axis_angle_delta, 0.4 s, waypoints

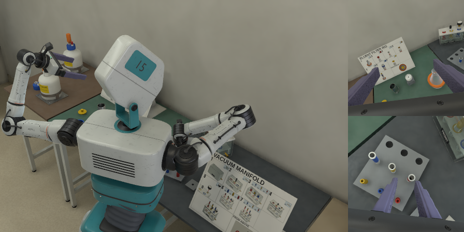R 414 -117 113, 40 6 -91, 21 -98 2, 40. L 410 414 506, 74 -43 -51, -59 -78 -20, 128. Base. Camera -985 -523 1416, 77 25 -59, 32 -95 2

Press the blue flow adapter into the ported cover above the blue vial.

right position: -6.6 5.8 -3.2; rotation: 0.29 -0.82 -0.50 7.9
base: 0.0 0.0 0.0
